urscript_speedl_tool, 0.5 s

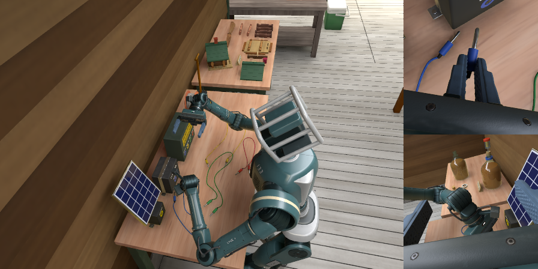R -150 904 958, -30 16 -94, -95 0 30, 110. L -208 1206 870, -29 84 45, 84 1 54, 12. Base. Camera 1298, -6 69 72, 100 9 0

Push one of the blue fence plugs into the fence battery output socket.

speedl(in_tool([0.000, 0.000, 0.000, 0.00, 0.00, 0.00]), a=5) # right
rq_move(0) # right
speedl(in_tool([0.054, 0.062, 0.028, 0.38, 0.00, -0.60]), a=5) # left
rq_move(255) # left
set_base([0.000, 0.000, 0.000])
